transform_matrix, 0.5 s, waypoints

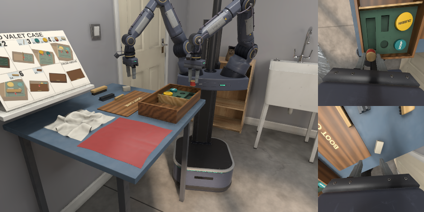R 208 -529 107, -7 2 -100, -69 -72 3, 51. L 319 -138 126, 0 0 -100, -50 -86 0, 30. Base. Camera 1495 -207 451, -92 -10 -39, -11 99 1
right matrix: 0.722 -0.688 -0.069 0.208 -0.688 -0.725 0.023 -0.529 -0.066 0.031 -0.997 0.107; gripper: 0.051
left matrix: 0.865 -0.502 0.001 0.319 -0.502 -0.865 0.004 -0.138 -0.001 -0.004 -1.000 0.126; gripper: 0.030
base: 0.000 0.000 0.000

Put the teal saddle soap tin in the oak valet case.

right matrix: 0.495 -0.869 0.000 0.198 -0.869 -0.495 -0.006 -0.574 0.005 0.003 -1.000 0.063
left matrix: 0.859 -0.512 0.005 0.310 -0.512 -0.859 -0.001 -0.196 0.005 -0.002 -1.000 0.088; gripper: 0.000
